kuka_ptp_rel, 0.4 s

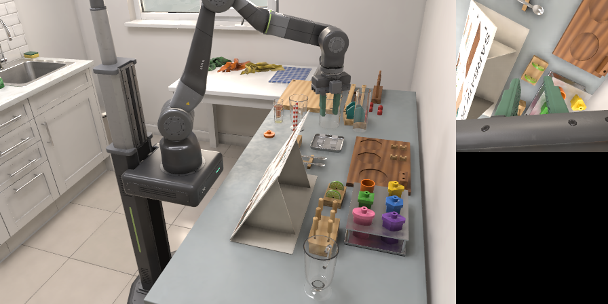R joints -22 30 76 0 73 81, 553 129 1137, 1 0 -100, 85 53 0, 31. Torso joints 532. Base. Camera 705 -1079 1685, -34 80 -50, 93 36 -6

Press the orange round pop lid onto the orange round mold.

PTP_REL {A1 -10.61, A2 -5.19, A3 5.15, A4 0.17, A5 -0.14, A6 10.09}
